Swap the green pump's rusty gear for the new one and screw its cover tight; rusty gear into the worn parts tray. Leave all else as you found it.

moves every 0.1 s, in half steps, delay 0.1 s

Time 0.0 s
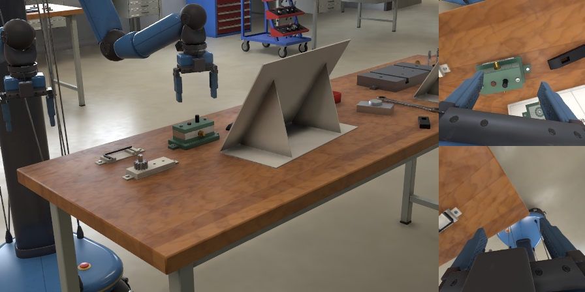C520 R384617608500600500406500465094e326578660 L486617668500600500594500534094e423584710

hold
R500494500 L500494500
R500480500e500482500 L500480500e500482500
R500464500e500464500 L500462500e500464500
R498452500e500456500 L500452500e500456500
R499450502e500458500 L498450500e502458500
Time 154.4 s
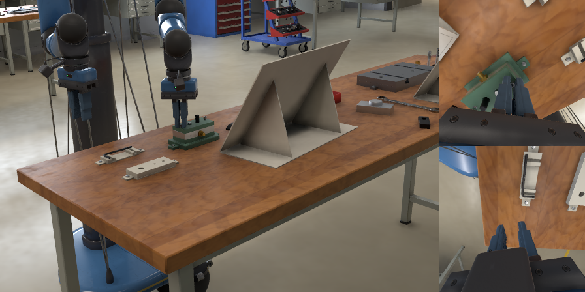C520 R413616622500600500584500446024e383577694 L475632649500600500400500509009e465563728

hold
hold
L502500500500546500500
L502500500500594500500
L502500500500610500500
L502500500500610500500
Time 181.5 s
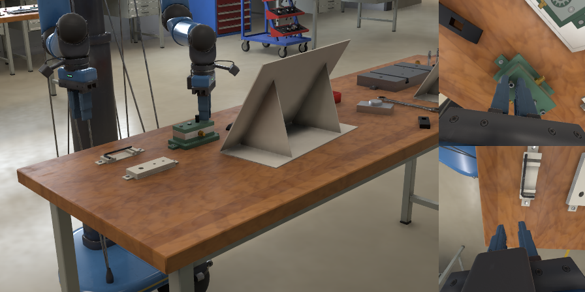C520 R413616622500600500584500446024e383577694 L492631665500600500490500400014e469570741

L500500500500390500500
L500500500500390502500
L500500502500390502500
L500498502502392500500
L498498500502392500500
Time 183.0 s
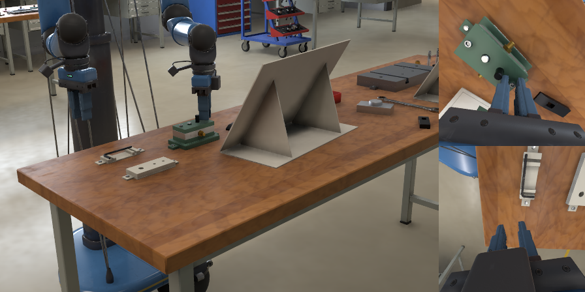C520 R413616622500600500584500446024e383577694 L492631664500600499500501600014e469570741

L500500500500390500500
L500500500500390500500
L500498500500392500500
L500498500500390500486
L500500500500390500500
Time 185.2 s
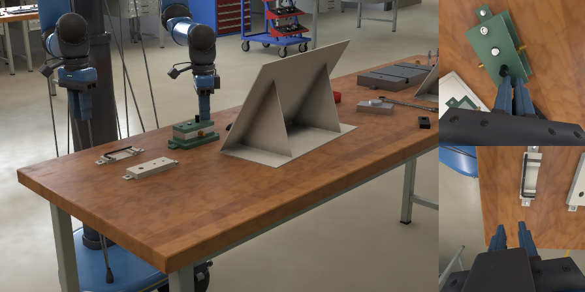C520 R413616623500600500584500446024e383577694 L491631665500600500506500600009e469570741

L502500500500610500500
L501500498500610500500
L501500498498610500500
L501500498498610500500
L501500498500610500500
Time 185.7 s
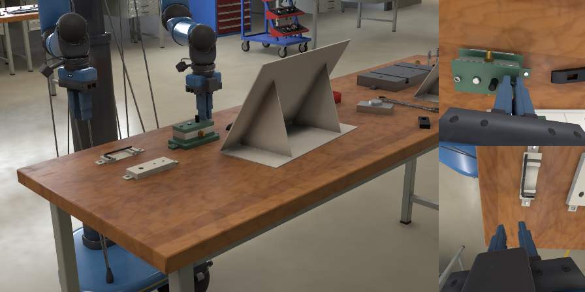C520 R413616623500600500584500446024e384577694 L492631665500600500590500544009e469570741

L500500498500608500500
L500500498498610500500
L500500498498610500500
L500500498500610500500
L500500498500610500500
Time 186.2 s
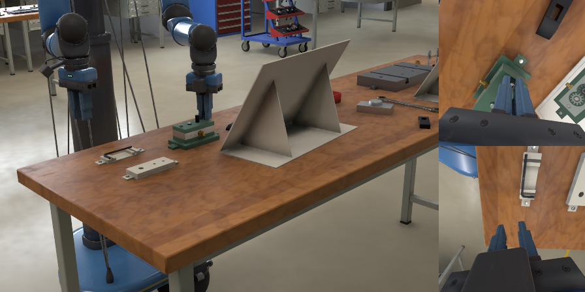C520 R413616622500600500584500446024e384577694 L492631665500600500589500454009e469570741

L500500498500610500500
L498500499500610500500
L498500499498610500500
L498500499499610502500
L498500499500610502500
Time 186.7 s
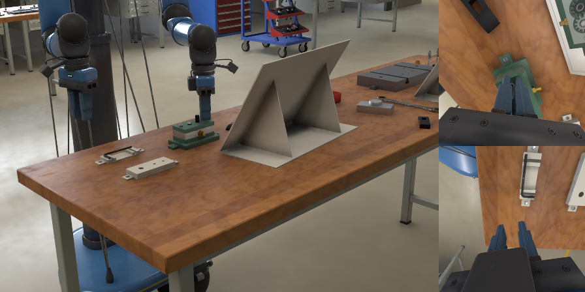C520 R413616622500600500584500446024e384577694 L492632665500600500494500400009e469570741

L498500500500608500500
L498500500500610500500
L498498500500602500510
L498498500500564500506
hold
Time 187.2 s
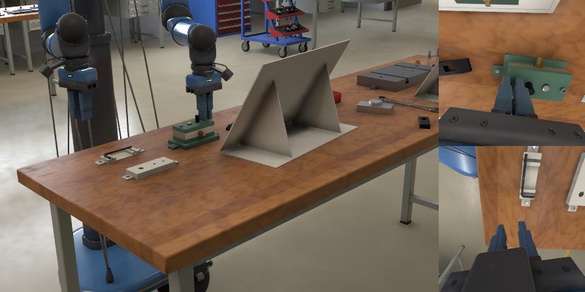C520 R413616622500600500584500446024e383577694 L492632665501600500418501443009e469570741

hold
L500500500500492500500
L500500500500454500500
L500500500500412500500
L500500500500394500500
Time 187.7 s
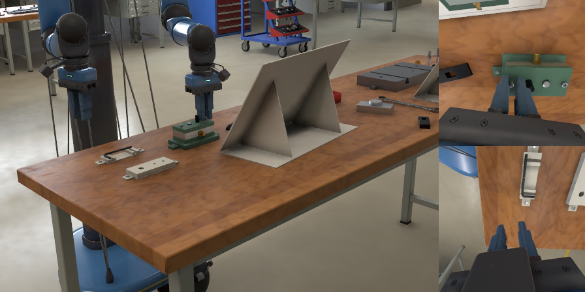C520 R413616622500600500584500446024e383577694 L492631664501600501426501432015e469570741

L500500502500390500500
L500500502500390500500
L500500500500390500500
L500498500500390500500
L500498500500390500500
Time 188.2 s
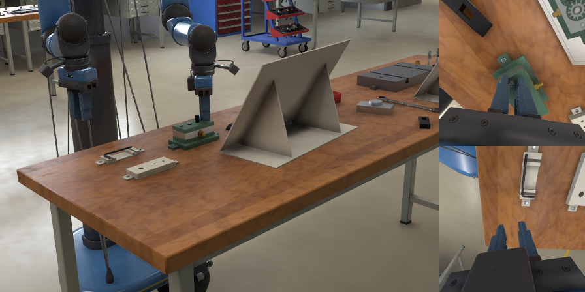C520 R413616622500600500584500446024e383577694 L492632665500600500522500402015e469570741

L500500500500390500500
L500500500500392500500
L500500500500392500500
L500500500500390500500
L498500500500390500500
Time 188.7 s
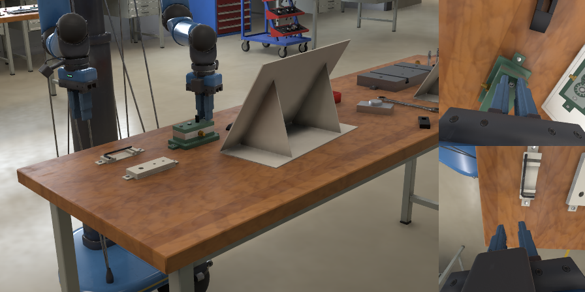C520 R413616622500600500584500446024e383577694 L492631664500600500595500469015e469570741

L498500500500390500500
L500498500500390500500
L500498500500390500500
L500500502500392500500
L500500502500392502500
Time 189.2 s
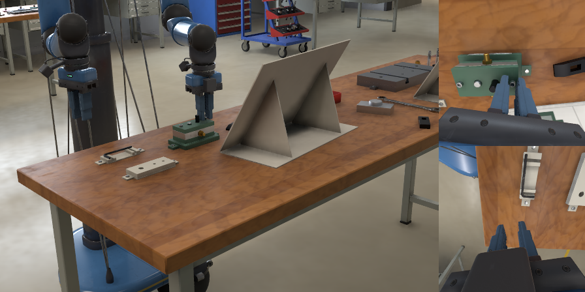C520 R413616622500600500584500446024e383577694 L492631664500600499574500567015e469570741

L500500500500390502500
L500500500500390500500
L500500500500390500500
L500498500500390500500
L500498500500390500500
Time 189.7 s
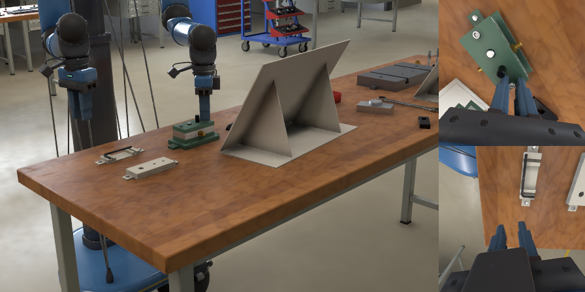C520 R413616622500600500584500446024e383577694 L492632665500600499490501599015e469570741

L500500500500390500500
L500500500502392500500
L500500500502392500485
L500500500500390500500
L500498500500398500500
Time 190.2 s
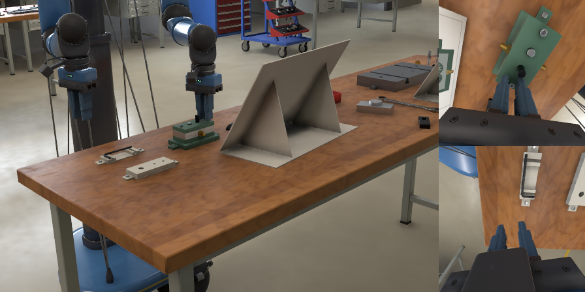C520 R413616622500600500584500446024e383577694 L492632664500600500405500532015e469570741

L500498500500436500500
hold
hold
L500500500500500498500
hold
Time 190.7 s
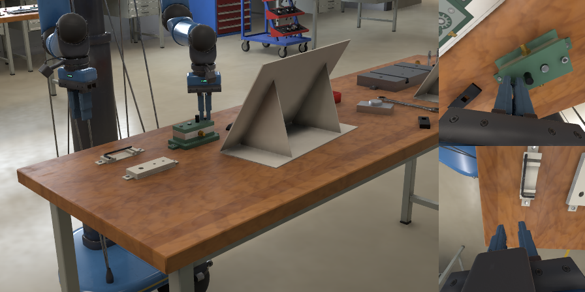C520 R413616622500600500584500446024e383577694 L492631664500600500400500493008e469570741

L500500500500500500500
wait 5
L500502502
hold
hold
L500502500500546500500
L500502500500592500500
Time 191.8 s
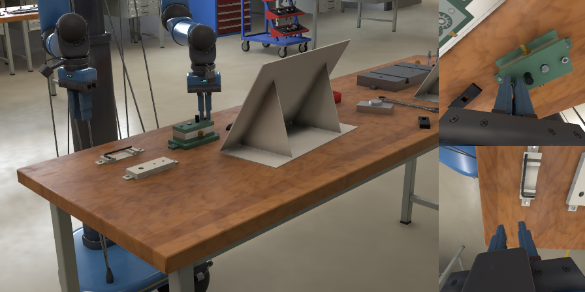C520 R413616622500600500584500446024e383577694 L492631664500600500400500493008e469570741

L500502500500610500500
L500502500500612500500
L500502500500610500500
L500502500500610500500
L500502500500610500500
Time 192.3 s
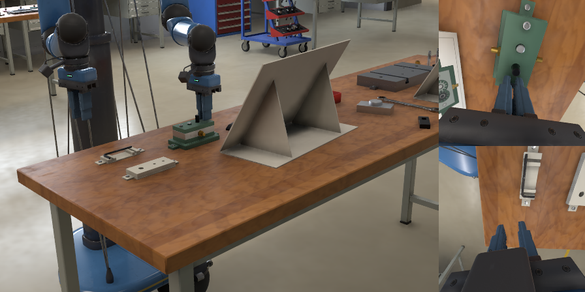C520 R413616623500600500584500446024e383577694 L492632665500600500446500584008e469570741

L502502500500610500500
L502502500500612500500
L502502500500612500500
L502502500500610500500
L501502498500610502500
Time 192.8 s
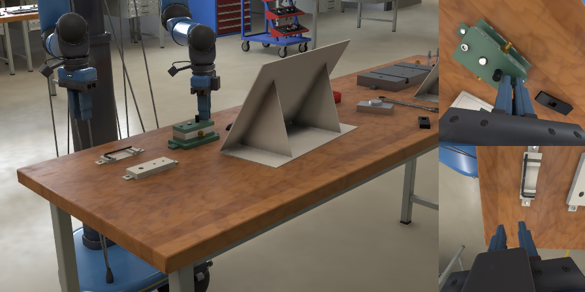C520 R413616623500600500584500446024e383577694 L492632665500600500546500589008e469570741

L501502498500610502500
L501502498498612500500
L501502498498610500500
L500502498498610500500
L500502498498612500500
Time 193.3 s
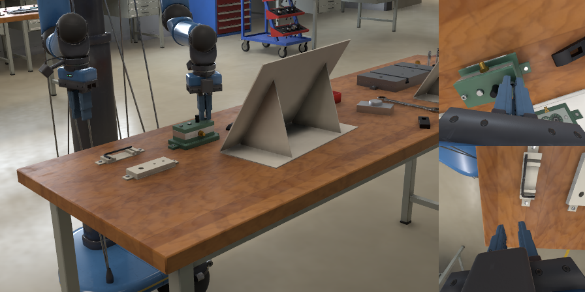C520 R413616623500600500584500446024e384577694 L492632665499600500600501505008e469570741

L500502498498610500500
L500502498500610500500
L500502498500612500500
L500502498498612500500
L498502499498610500500
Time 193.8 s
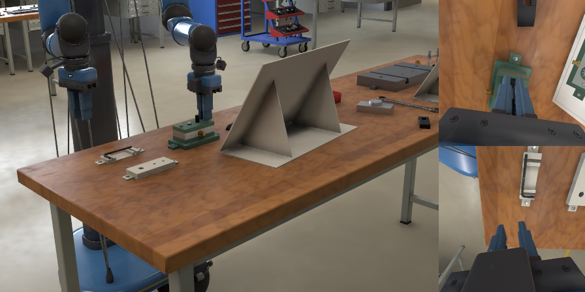C520 R413616623500600500584500446024e383577694 L492632665500600501555501416008e469570741

L498502499500610500500
L498502499500612500500
L498502499500612500500
L498502500500610502500
L498502500500610502500
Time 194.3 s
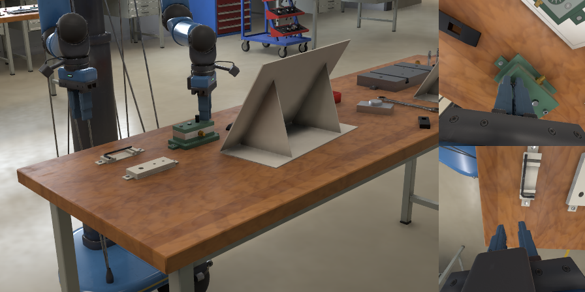C520 R413616622500600500584500446024e383577694 L492632665501600501464501407008e469570741

L498502500500602500510
L498502500498564500506
hold
L498502500500504502500
L500500500500494500500
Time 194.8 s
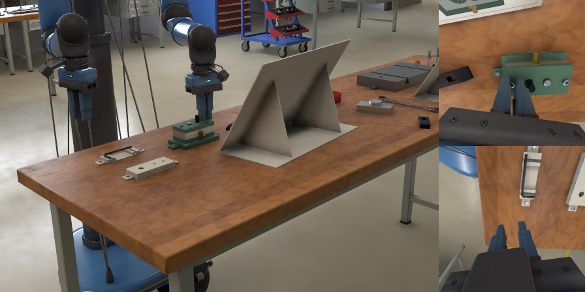C520 R413616622500600500584500446024e383577694 L492632665500600500412500452018e469570741

L500498500500454500500
L500498500500412500500
L500498500500394500500
L500500500500390500500
L500500500500390500500
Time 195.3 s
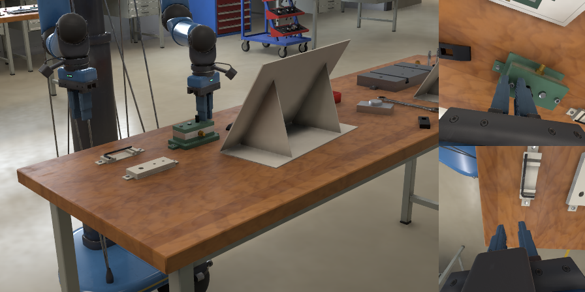C520 R413616622500600500584500446024e383577694 L492632665500600500451500413014e469570741

L500500500500390500500
L500500500500390500500
L500500500502390500500
L500500500502392500500
L500498500500390500500
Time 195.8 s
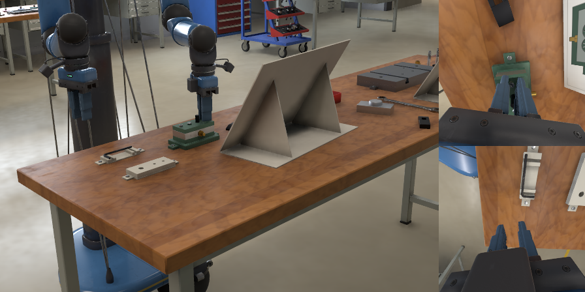C520 R413616622500600500584500446024e383577694 L492632664500600501559500420014e469570741

L498498500500390500500
L499500502500390500500
L500500500500390500500
L500500500500390500500
L500500500500390500500
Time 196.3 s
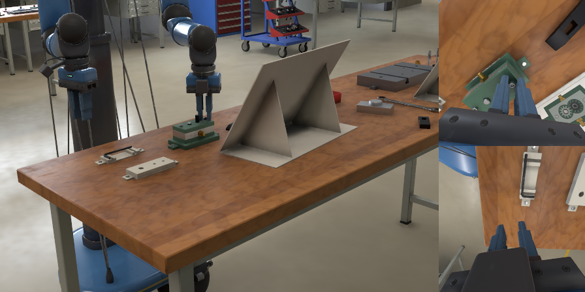C520 R413616622500600500584500446024e383577694 L492632665500600500600500500014e469570741

L500500500500392500500
L500498500500390500500
L500498500500390500500
L500500500500390500500
L500500500500390500500
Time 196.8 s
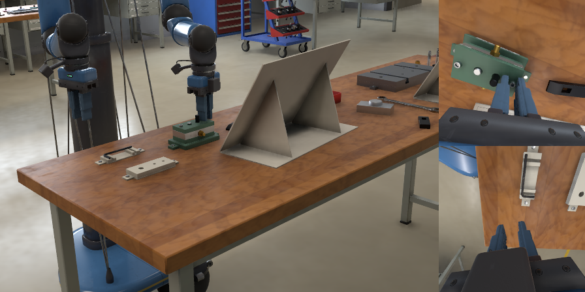C520 R413616622500600500584500446024e383577694 L492632664500600500550500587014e469570741

L500500500500390500500
L500500500500390500500
L500500502500392500500
L500498502500392500500
L500498500500390500500
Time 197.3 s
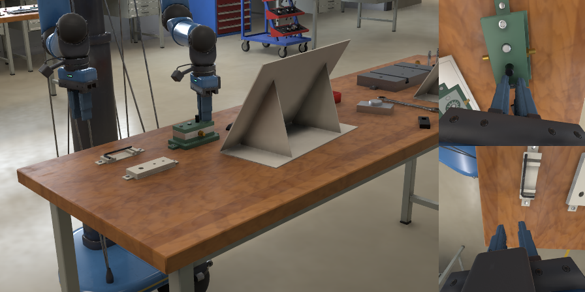C520 R413616622500600500584500446024e383577694 L492632665500600500442500581014e469570741

L500500500500390500486
L500500500500390500500
L500500500500398500500
L500500500500438500500
L500500500500478500500
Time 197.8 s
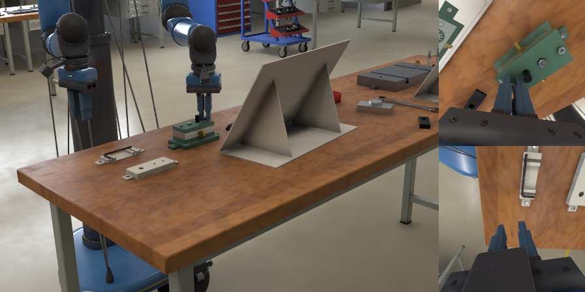C520 R413616622500600500584500446024e383577694 L492632665500600500400500497009e469570741

hold
hold
hold
hold
L500500500500546500500
L500500500500592500500
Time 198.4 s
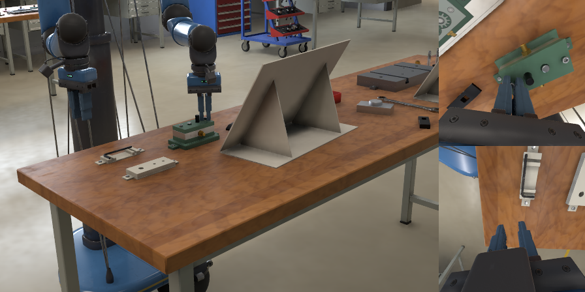C520 R413616622500600500584500446024e383577694 L492632665500600500400500498009e469570741

L500500500500608500500
L500500500500610500500
L500500500500610500500
L500500500500610500500
L500500500498610500500
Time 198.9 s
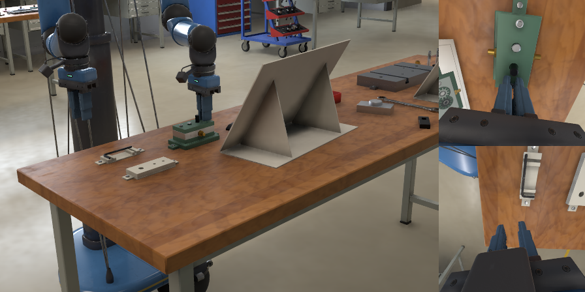C520 R413616622500600500584500446024e383577694 L492632665500600500447500585009e469570741

L500500500498610500500
L500500500500610500500
L500500500500610500500
L500500500500610500500
L500500498500608500500
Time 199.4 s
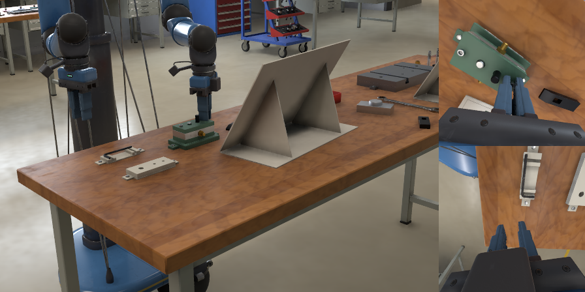C520 R413616622500600500584500446024e383577694 L492632665500600500555500583009e469570741

L500500498500610500500
L500500498498610500500
L500500498498610500500
L500500498500610500500
L500500498500610500500
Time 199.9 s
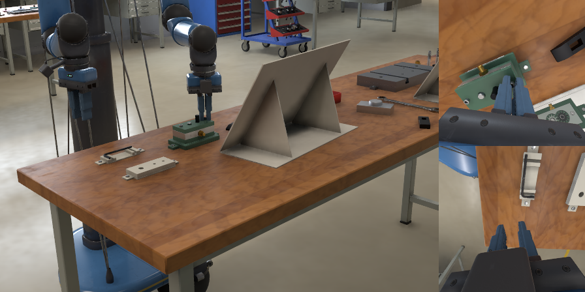C520 R413616623500600500584500446024e384577694 L492632665500600500600500494009e469570741

L500500498500610500500
L500500498500608500500
L500500498498608500500
L500500498498610500500
L500500498500610500500
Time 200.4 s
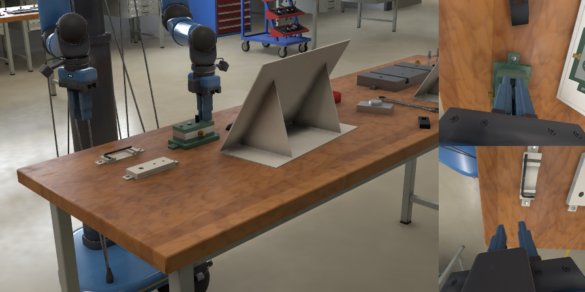C520 R413616623500600500584500446024e383577694 L492632665500600500545500411009e469570741

L500500498500610500500
L500500500500610500500
L500500500500610500500
L500500500500610500500
L500500500500610502500
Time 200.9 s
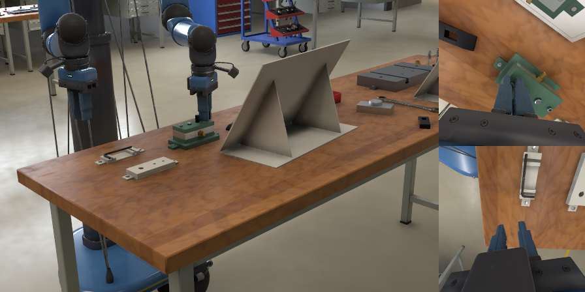C520 R413616622500600500584500446024e383577694 L492632665501600501445501416009e469570741

L500500500500602502510
L500500500500562500506
L500500500498522500500
hold
hold
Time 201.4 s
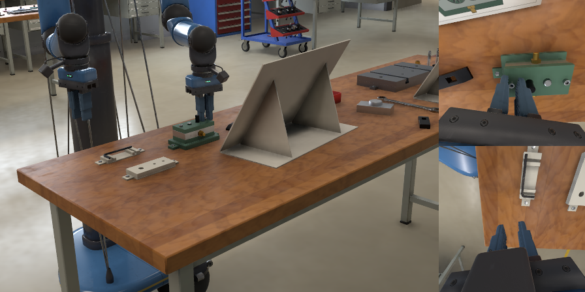C520 R413616622500600500584500446024e383577694 L492632665500600500412500452015e469570741

hold
L498498500500492500500
L498498500500452500500
L500500500502412500500
L500500500502394500500
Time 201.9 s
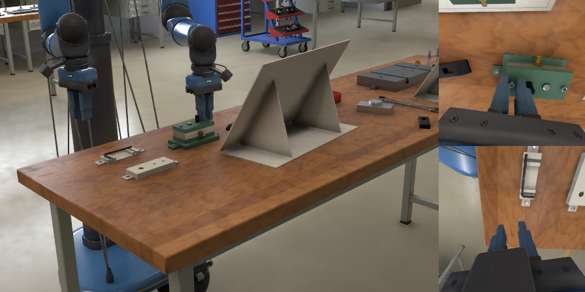C520 R413616622500600500584500446024e383577694 L492632665500600500434500425015e469570741

L500500500500390500500
L500500500500390500500
L500498500500390500500
L500498500500392500500
L500500502500390500500
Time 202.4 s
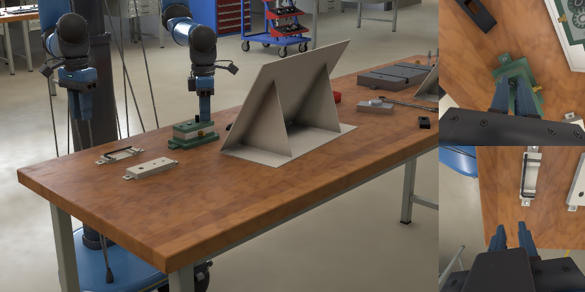C520 R413616622500600500584500446024e383577694 L492632665500600500531500405015e469570741

L500500500502390500500
L500500500502392500500
L500500500500390500500
L498500500500390500500
L498498500500390500500
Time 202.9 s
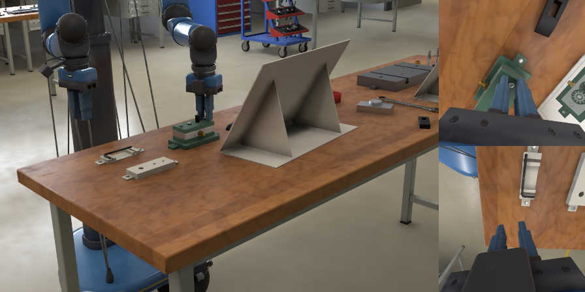C520 R413616622500600500584500446024e383577694 L492632665500600500595500470015e469570741

L500498500500392500500
L500500500500392500500
L500500500500390500500
L500500500500390500500
L500500500500390500500
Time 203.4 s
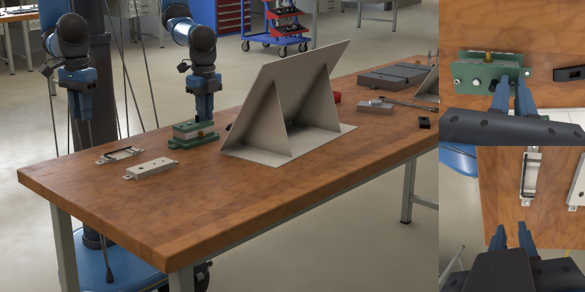C520 R413616622500600500584500446024e383577694 L492632664500600500567500574015e469570741

L500500500500390500500
L500500502500390500500
L500498502500390500500
L500498500500390500500
L500500500500390500500
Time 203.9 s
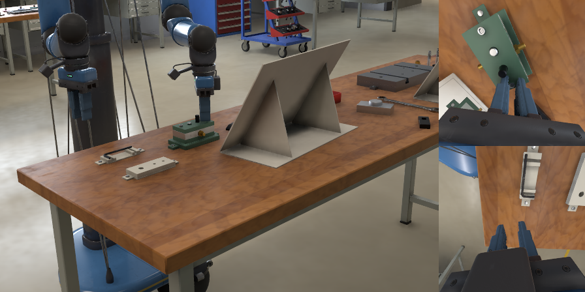C520 R413616622500600500584500446024e383577694 L492632665500600500469500595015e469570741

L500500500500390500500
L500500500500392500500
L500498500500392500485
L500498500500390500500
L500500500500398500500
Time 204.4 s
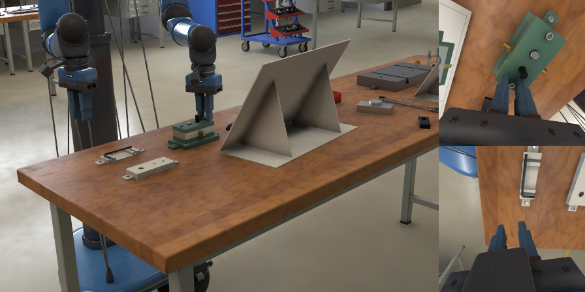C520 R413616622500600500584500446024e383577694 L492632665500600500405500532015e469570741

L500500500500436500500
hold
L500498500500496500500
hold
hold
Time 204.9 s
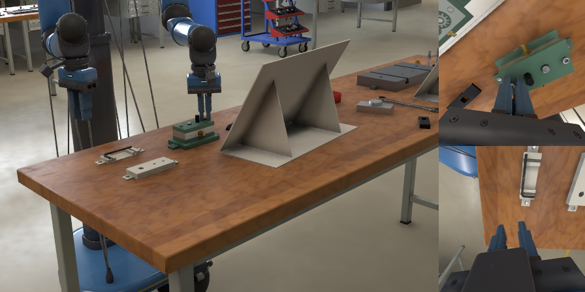C520 R413616622500600500584500446024e383577694 L492632665500600500400500493009e469570741

hold
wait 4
L500498500500546500500
L500498500500594500500
L500498500500610500500
L500498500500608500500
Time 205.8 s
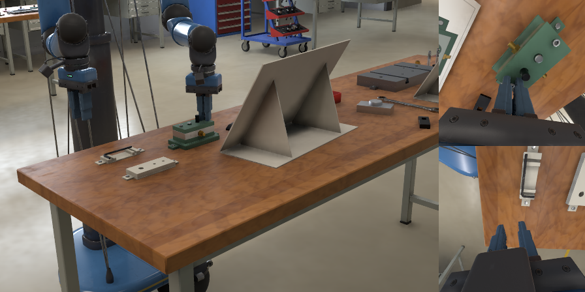C520 R413616622500600500584500446024e383577694 L492632665500600500412500547008e469570741

L500498500500610500500
L500496500498610500500
L500496500498610500500
L500498500500610500500
L500496500500610500500
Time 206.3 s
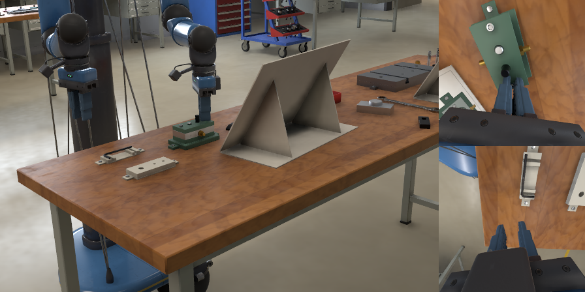C520 R413616622500600500584500446024e383577694 L492632665500600500496500600009e469570741

L502496500500610500500
L501496498500610500500
L500496498498608500500
L500498498498610500500
L500498498500610500500
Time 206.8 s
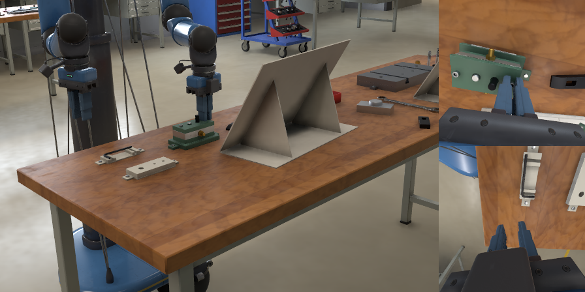C520 R413616623500600500584500446024e384577694 L492632665500600500584500554008e469570741

L500498498500610500500
L500498498498610500500
L500498498498610500500
L500498498500610500500
L500498500500610500500
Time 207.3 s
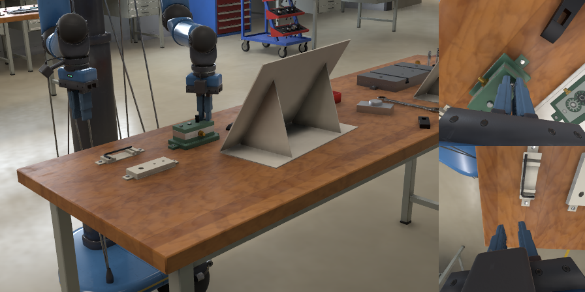C520 R413616622500600500584500446024e383577694 L492632664500600500593500464009e469570741

L500498502500610500500
L500498502500610500500
L502498501500610500500
L502498500498610500500
L500498500498604500500
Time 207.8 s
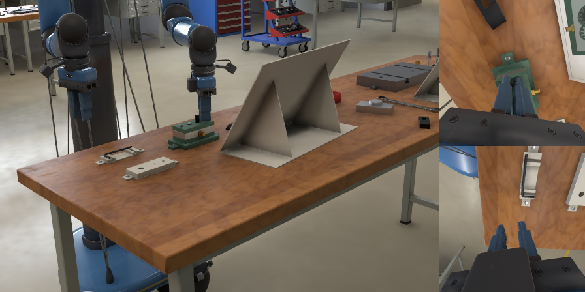C520 R413616622500600500584500446024e383577694 L492632665500600501506501400009e469570741

L500498500500566500500
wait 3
L500498500500500500510
L500498500500500500508
hold
hold
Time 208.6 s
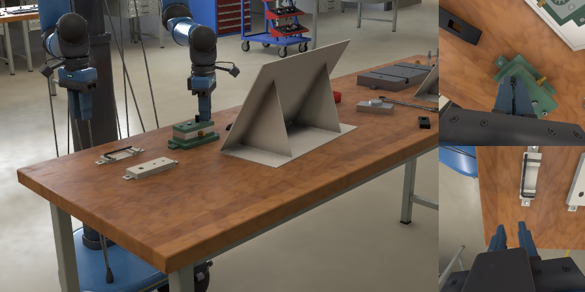C520 R413616622500600500584500446024e383577694 L492632665500600501477501403008e469570741

hold
L498500500
R510504506495504495496 L498492500
R525514519484510485500 L500474500
R535522529476514477500 L500464502
